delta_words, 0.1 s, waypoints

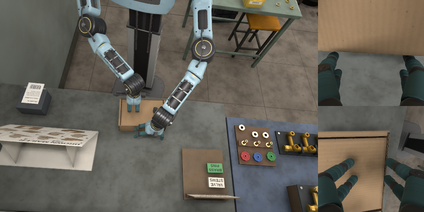R -14 968 499, -1 99 12, -3 -12 99, 55, tips 19 -37 131, 19 34 131, -19 33 130, -19 -34 131. L 70 1008 356, -17 98 2, 98 17 1, 112, tips 19 66 131, 19 -66 131, -19 -66 131, -19 66 131. Base. Camera 1062, 10 89 45, 99 -12 0

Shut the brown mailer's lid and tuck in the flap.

R up 14 away 3 tipaway 0 open 14t500495500i500509500m500509500r500492500 L right 2 up 5 near 6 tipaway 0t500501500i500500500m500500500r500500500 B500500500
